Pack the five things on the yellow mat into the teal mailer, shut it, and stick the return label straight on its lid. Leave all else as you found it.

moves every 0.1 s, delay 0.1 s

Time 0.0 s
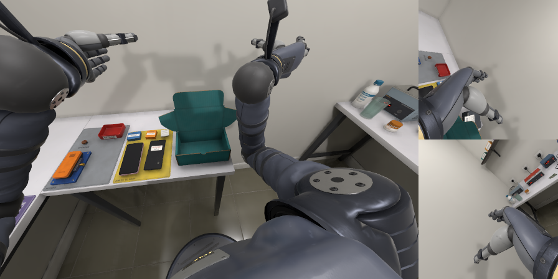C549 R546528358500499600600500500096t515488623i521606624m504606625r487607622l472604602e541606323 L447523339543507590589479459096t515512623i521394624m504394625r487393622l472396602e395570267 E471548

hold
Lm500502500
Li498500500m500519499r500511501l500502501
Li496500500m500544485r500542494l502524507
Li495500500m502555462r502563467l506554496
Lm502541456r503550448l507561468
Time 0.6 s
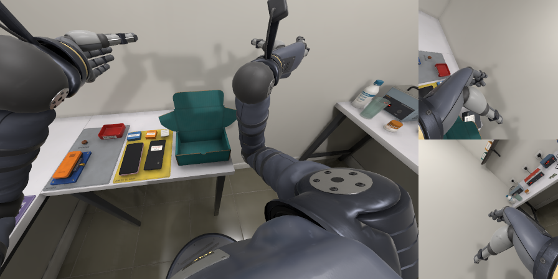C549 R546528358500499600600500500096t515488623i521606624m504606625r487607622l472604602e541606323 L447523339543507590589479459085t515512623i518395624m504428617r487423620l473411608e395570267 E471548

Li498500500m502517469r502523457l505538455
Ll501511465
Lm500501494l500500486
Lm500500496r500500498l500498495
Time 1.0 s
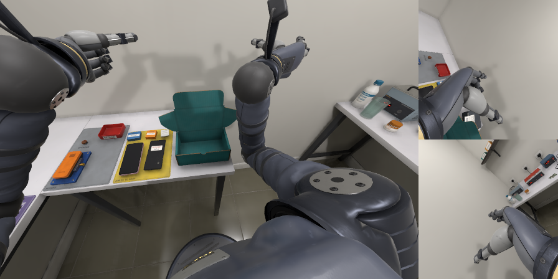C549 R546528358500499600600500500096t515488623i521606624m504606625r487607622l472604602e541606323 L447523339543507590589479459071t515512623i516395624m506456578r490461571l478462564e395570267 E471548

Rm500498500 Lr500500498l500499497
Ri498500500m500481499r500489501l500498501 Lr500500498
Ri496500500m500456485r500458494l502476507 Lr500500498l501500499
Ri495500500m502445462r502437467l506446496 Ll501500499
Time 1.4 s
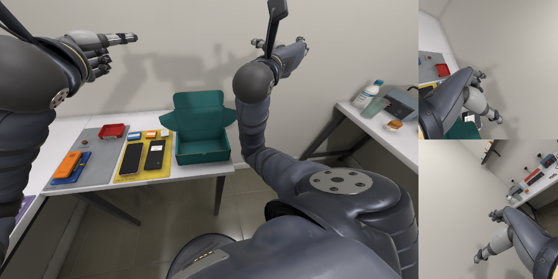C549 R546528358500499600600500500096t515488623i520606624m504594625r487599622l472602603e541606323 L447523339543507590589479459072t515512623i515395624m506456575r490461568l478461560e395570267 E471548

Rm502459456r503450448l507439468 Lr500500499
Ri498500500m502483469r502477457l505462455 Lr500499499
Rl501489465
Rm500499494l500500486 Lr500499499
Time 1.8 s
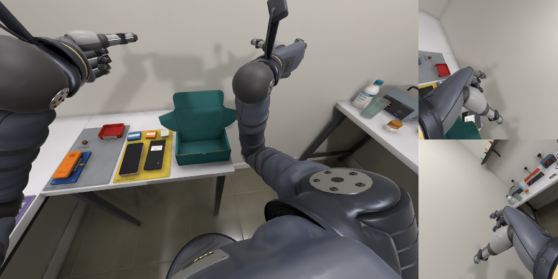C549 R546528358500499600600500500071t515488623i516605624m506544579r490540572l479538570e541606323 L447523339543507590589479459072t515512623i515395624m506456575r490460567l479461560e395570267 E471548

Rm500500496r500500498l500502495
R500499500r500500498l500501497 L500499500
R500495500r500500498e500496500 L500495500e500496500
R500491500r500500498e500491500 L500491500e500491500
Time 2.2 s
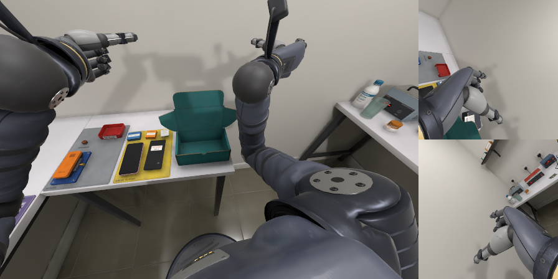C549 R546528358500499600600500500072t515488623i515605624m506544575r490539569l478539561e541606323 L447523339543508590589479459072t515512623i515395624m506456575r490460566l479461560e395570267 E471549

R500487499l501500499e501487499 L500487499e500487500
R500483499e501484499 L500483499e500483500
R500479500r500501499e500480500 L500479500e500479500
R500476500e498477502 L500476500e500477501
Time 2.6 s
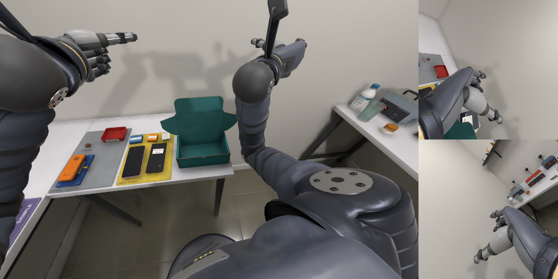C549 R546528358500499600600500500072t515488623i515605624m506544575r490539567l479539560e541607323 L447523339543507590589479459072t515512623i515395624m506456575r490460566l479461560e395571267 E471548

R500474500r500501499e497474504 L500475500e501476502
R500476500e498476503 L500476500e501477501
R500479499e500479501 L501478499e500479501
R500481499e501482499 L501481499e500481500
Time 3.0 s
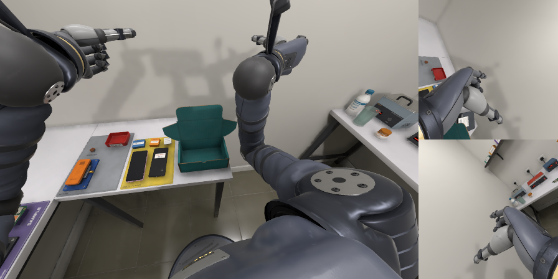C549 R546526358500499600600500500072t515488623i515605624m506544575r490540566l479539560e540605325 L447521339543508590589479459072t515512623i515395624m506456575r490460566l479461560e396570267 E471548

R500481500e501481499 L500481500e500481499
R500480500e500480500 L500480500e500480500
R500480500e500480500 L500480500e500480500
R500479500e500480500 L500479500e500480500
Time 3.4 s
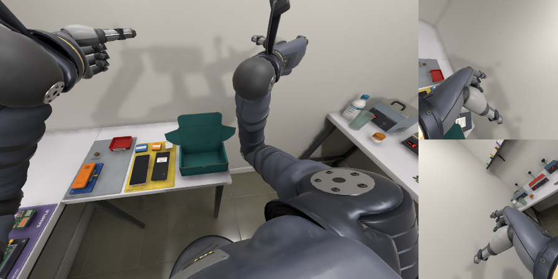C549 R546526358500499600600500500072t515488623i515605624m506544575r490540566l479539560e540605325 L447521339543508590589479459072t515512623i515395624m506456575r490460566l479461560e396570267 E471548

R500480500e500480499 L500480500e500480500
R500479499e500480500 L500479499e500479500
R500480499e500480500 L500480499e500480500
R500481500e501481499 L500481500e500481500
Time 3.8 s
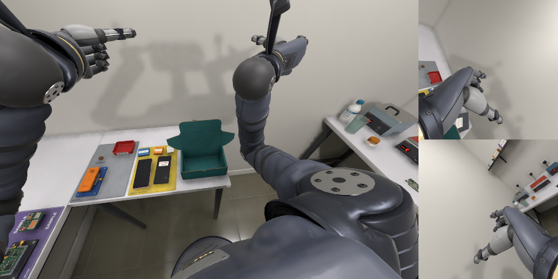C549 R546526358500499600600500500072t515488623i515605624m506544575r490540566l479539560e540605325 L447521339543507590589479459072t515512623i515395624m506456575r490460566l479461560e396570268 E471548

R500480500e500480500 L500480500e500480500
R500480500e500480500 L500480500e500480500
R500481500e501481499 L500481500e500481500
R500480500e501481499 L500481500e500480500
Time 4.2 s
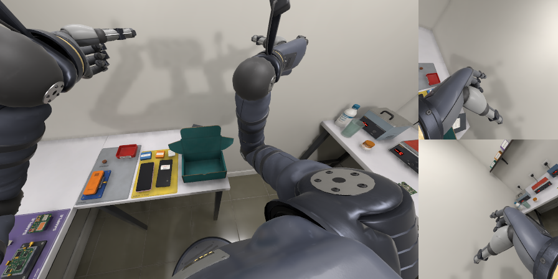C549 R546527358500499600600500500072t515488623i515605624m506544575r490540566l479539560e540605325 L447521339543508590589479459072t515512623i515395624m506456575r490460566l479461560e396570268 E471548

R500478499e499478501 L500478499e500478500
R500480499e500480500 L500480499e500479500
R500480500e500480500 L500480500e500480500
R500480500e500481499 L500480500e500480500
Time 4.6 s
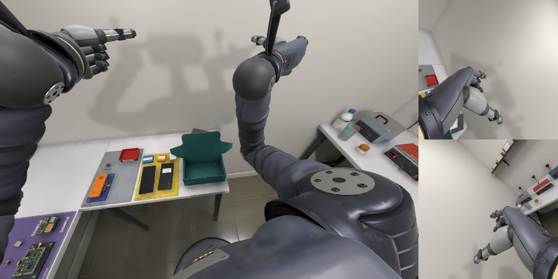C549 R546527358500499600600500500072t515488623i515605624m506544575r490540566l479539560e540605325 L447522339543508590589479459072t515512623i515395624m506456575r490460566l479461560e396570267 E471548

R500479500e500480500 L500479500e500479500
R500479500e500479500 L500479500e500480500
R500479500e501480500 L500479500e500480500
R500481499e501481499 L500480500e500480500
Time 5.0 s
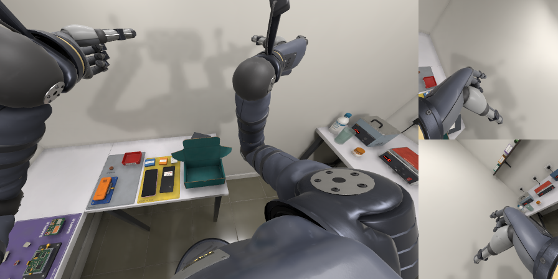C549 R546527358500499600600500500072t515488623i515605624m506544575r490540566l479539560e540605325 L447521339543507590589479459072t515512623i515395624m506456575r490460566l479461560e396570267 E471548

R500483499e502483498 L500483499e499482499
R500486500e503487496 L500487499e499485498
R500491500e502491496 L500491500e499490498
R500496500
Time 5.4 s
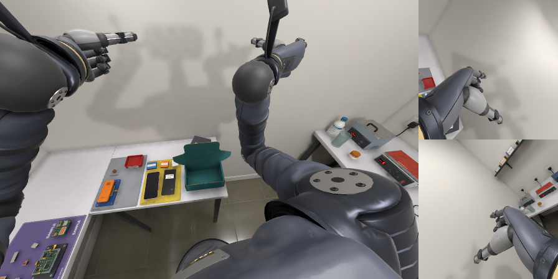C549 R546528358500499600600500500072t515488623i515605624m506544575r490540566l479539560e541606324 L447523339543507590589479459072t515512623i515395624m506456575r490460566l479461560e395571267 E471548

hold
hold
L500498500
hold
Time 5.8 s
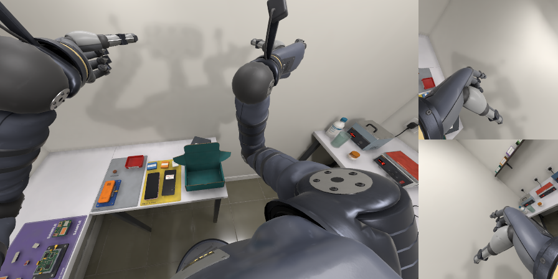C549 R546528358500499600600500500072t515488623i515605624m506544575r490540566l479539560e541606323 L447523339543508590589479459072t515512623i515395624m506456575r490460566l479461560e395570267 E471548

hold
B501500495
B503500483
L500500501 B505500467
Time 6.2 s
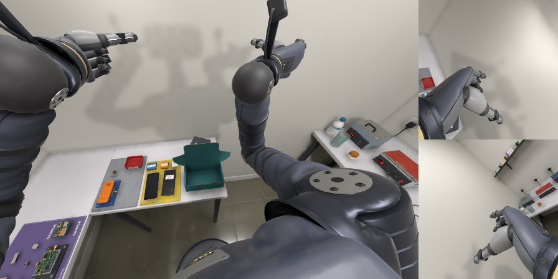C549 R546528358500499600600500500072t515488623i515605624m506544575r490540566l479539560e541606324 L447523339543507590589479459072t515512623i515394624m506456575r490460566l479461560e395570267 E471548

R503500502 L502500503 B507500452
B509499440
B510499433
R502500500 B510499432
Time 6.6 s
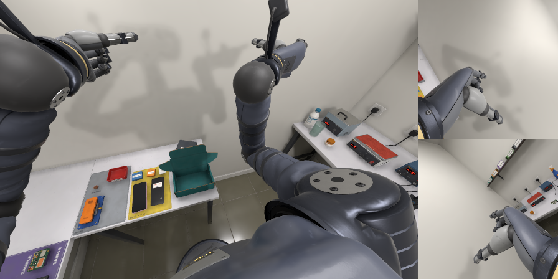C549 R546528358500499600600500500072t515488623i515605624m506544575r490540566l479539560e539606324 L448523339543507590589478459072t515512623i515394624m506456575r490460566l479461560e395570264 E471548

L501500499 B510499434
B509499440
B507499450
R499500499 L499499499 B505500464
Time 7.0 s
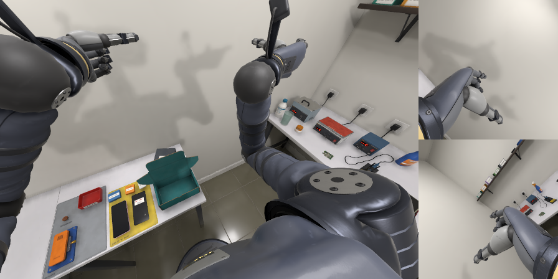C549 R546528358500499600600500500072t515488623i515605624m506544575r490540566l479539560e540606323 L448523339543508590589479459072t515512623i515394624m506456575r490460566l479461560e395570265 E471548

L499499498 B503500480
R498499498 L498499497
R497498498 L497499497
hold
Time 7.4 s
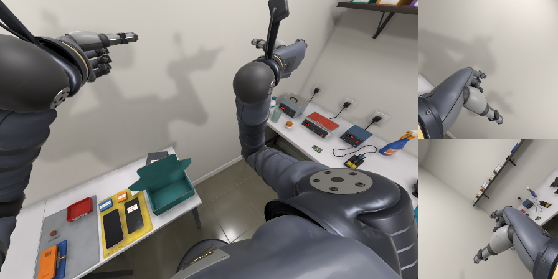C549 R546528358500499600600500500072t515488623i515606624m506544575r490540566l479539560e541606323 L448523339543508590589479459072t515512623i515394624m506456575r490460566l479461560e395570267 E471548

hold
R501501501
hold
L500500500
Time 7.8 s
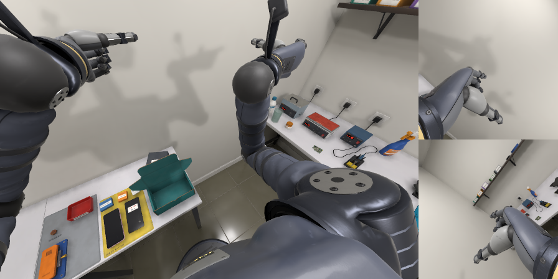C549 R546528358500499600600500500072t515488623i515606624m506544575r490540566l479539560e541606323 L447523339543507590589479459072t515512623i515394624m506456575r490460566l479461560e395570267 E471548

hold
hold
hold
E507502
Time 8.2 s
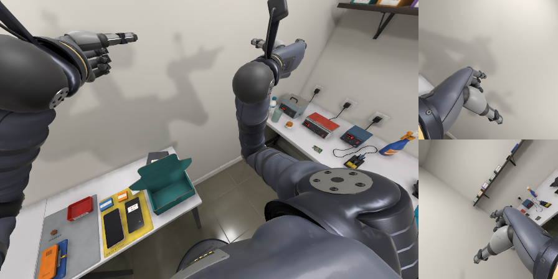C549 R546528358500499600600500500072t515488623i515606624m506544575r490540566l479539560e541606323 L447523339543507590589479459072t515512623i515394624m506456575r490460566l479461560e396570267 E471548

E529510
E561521
E594531
E614538
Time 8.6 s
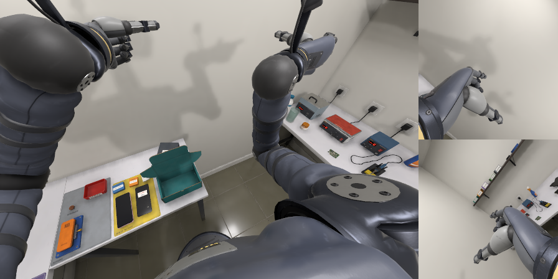C552 R565527350515499599599500485072t515488623i515606624m506544575r490540566l479539560e555605316 L465522346556508582581479446072t515512623i515394624m506456575r490460566l479461560e403569283 E480552

E618539
E603534
E571524
hold
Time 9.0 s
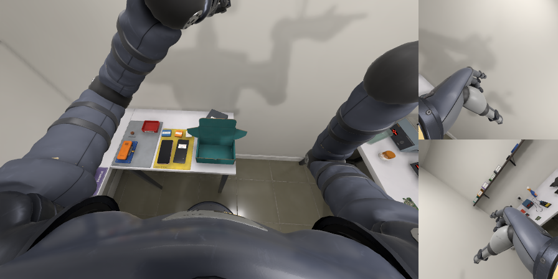C561 R614524308559499581581500441072t515488623i515606624m506544575r490540566l479539560e590601282 L524519351588507547547479414072t515512623i515394624m506456575r490460566l479461560e439565324 E507561

hold
hold
hold
hold
hold
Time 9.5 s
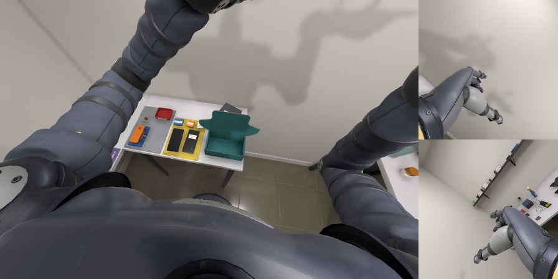C563 R620523298566499575575500434072t515488623i515606624m506544575r490540566l479539560e594601275 L534518349592507539540479411072t515512623i515394624m506456575r490460566l479461560e447565329 E512562

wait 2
R501498500501501499500
R502496499502501497500
R502493498503502495500e501503496
R503490498504503493500e500504495
R504488499505503491500e502505493
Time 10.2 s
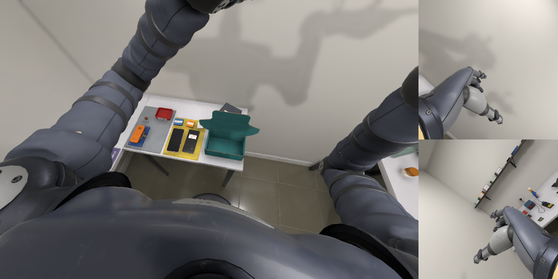C563 R621521298567494574574499433072t515488623i515606624m506544575r490540566l479539560e595601274 L534518349592507539540479411072t515512623i515394624m506456575r490460566l479461560e448565329 E512562

R503485499507503489500e503506491
R502483498508504487500e503507489
R500481499507503485500e504507487
R497480501507502482500e505508486
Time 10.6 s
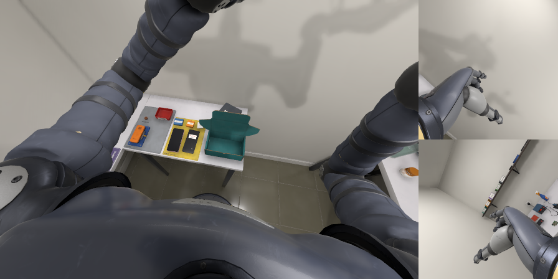C563 R623514297569477569570493428072t515488623i515606624m506544575r490540566l479539560e596604270 L534518349592507539540479411072t515512623i515394624m506456575r490460566l479461560e448565329 E512562

R494480503507500480500e505509484
R490480506506499479500e505509483
R486481509505497477500e505508481
R481485514503494475500e506509479
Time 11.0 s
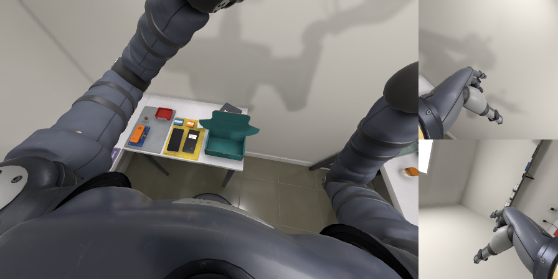C563 R620504298559451565565481427072t515488623i515606624m506544575r490540566l479539560e598607264 L534518349592507539540479411072t515512623i515394624m506456575r490460566l479461560e447565329 E512562

R477489518501492474500e506509478
R473494522498489474500e506508478
R469501527495486474500e506507477
R467510531492484474500e507506476
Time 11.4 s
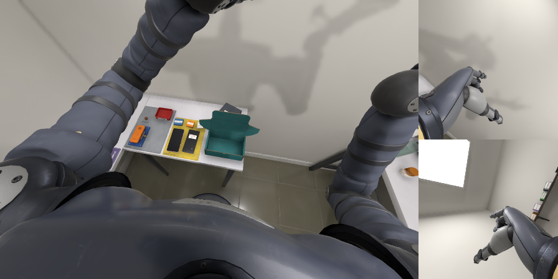C563 R609499306528434570562457434072t515488623i515606624m506544575r490540566l479539560e600611255 L534518349592507539540479411072t515512623i515394624m506456575r490460566l479461560e447565329 E512562

R466519534488482475500e507505475
R466529536484481477500e506504475
R467540537480480480500e506503476
R469549535476480482500e507502476
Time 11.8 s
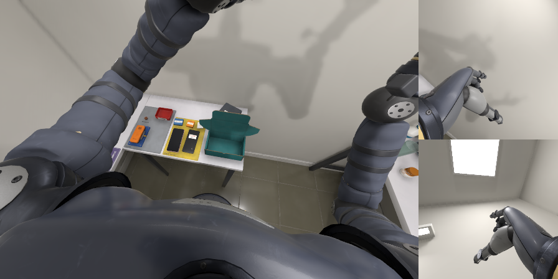C563 R592507322485445582554426460072t515488623i515606624m506544575r490540566l479539560e602613245 L534518349592507539540479411072t515512623i515394624m506456575r490460566l479461560e447565329 E512562

R473558532474480484500e507501476
R477565528471481487500e507500476
R482571523468482490500e506499477
R487575515467484492500e506498478
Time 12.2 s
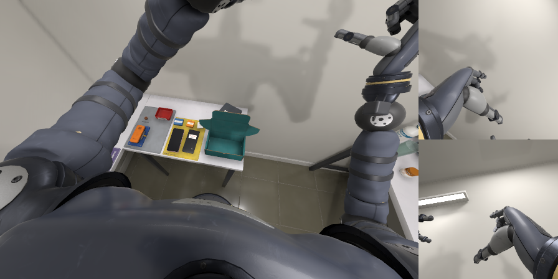C563 R579533337451486586540409508072t515488623i515606624m506544575r490540566l479539560e605614235 L534518349592507539540479411072t515512623i515394624m506456575r490460566l479461560e448565329 E512562

R491576508466486494500e506498479
R496576502466489496500e506496481
R500573496466491497500e505496482
R503569491467493498500e505495484
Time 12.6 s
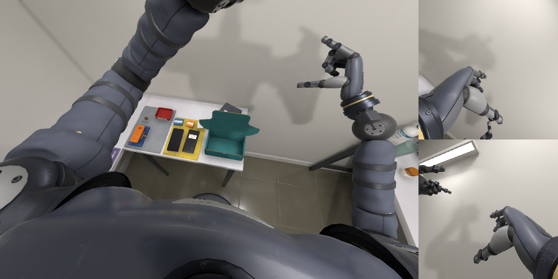C563 R574568340434531569526423559072t515488623i515606624m506544575r490540566l479539560e606613225 L534518349592507539540479411072t515512623i515394624m506456575r490460566l479461560e448565329 E512562

R506563486469495498500e505495485
R507557483471497498500e505496487
R507551482473499499500e505496489
R508544481476500499500e504496490
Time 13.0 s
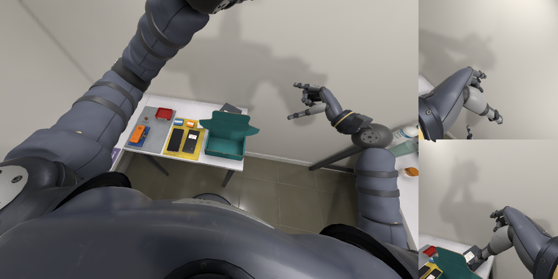C563 R576598334430558541519459589072t515488623i515606624m506544575r490540566l479539560e608612219 L534518349592507539540479411072t515512623i515394624m506456575r490460566l479461560e447565329 E512562

R508536481480500499500e503496491
R507529483483500499500e503496493
R506523486486500499500e502497496
R504517489489501500500e502498497
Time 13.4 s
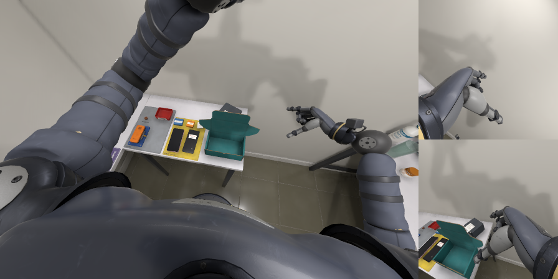C563 R580615325430569521519489598072t515488623i515606624m506544575r490540566l479539560e609610214 L534518349592507539540479411072t515512623i515394624m506456575r490460566l479461560e447565329 E512562

R503510493493501500500e501499498
R501504497
hold
hold
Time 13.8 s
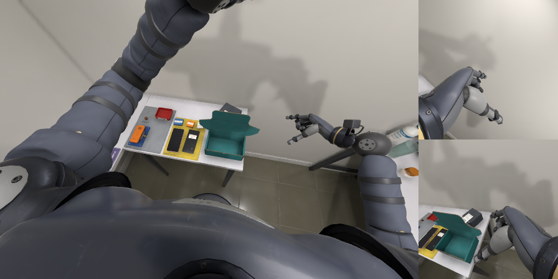C563 R581620321431571514520500598072t515488623i515606624m506544575r490540566l479539560e609610213 L534518349592507539540479411072t515512623i515394624m506456575r490460566l479461560e447565329 E512562

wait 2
L500500499500500501500
L499500497501501502500e503503499
L499499495502502504500e505507499
L498499494503503505500e507508498
